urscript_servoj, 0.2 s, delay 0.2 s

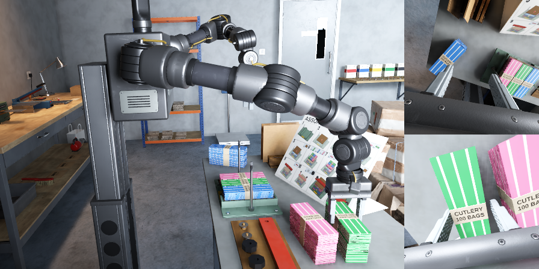R joints 81 24 -118 47 -61 15 31, 635 -360 84, 0 0 -100, -100 5 0, 66. L joints 115 37 -116 121 -71 11 1, 459 259 306, 1 0 -100, 18 -98 0, 67. Torso joints 911. Base. Camera 211 -1191 583, 2 96 -27, 100 -3 -3
servoj([1.4193, 0.4187, -2.0563, 0.8155, -1.0622, 0.2589, 0.5450]) # right
rq_move(101) # right
servoj([2.0026, 0.6479, -2.0226, 2.1078, -1.2414, 0.1971, 0.0234]) # left
rq_move(101) # left
set_torso([0.911])
set_base([0.000, 0.000, 0.0000])

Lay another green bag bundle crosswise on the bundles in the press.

servoj([1.4168, 0.4184, -2.0561, 0.8139, -1.0587, 0.2567, 0.5448]) # right
servoj([2.0027, 0.6485, -2.0224, 2.1097, -1.2413, 0.1966, 0.0247]) # left
set_base([0.000, 0.000, 0.0001])
